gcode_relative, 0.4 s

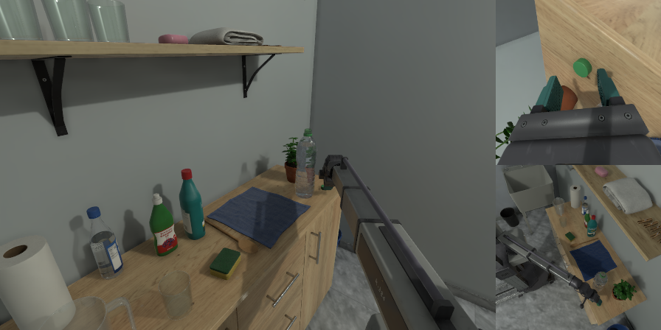R 507 -700 53, 33 -51 -79, -43 67 -61, 59. Base. Camera 109 359 608, 59 -70 -39, -77 -63 -4

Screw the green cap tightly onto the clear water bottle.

G91 G1 X8.1 Y-9.2 Z-20.8 A12.5 B8.4 C0.9 S58.5
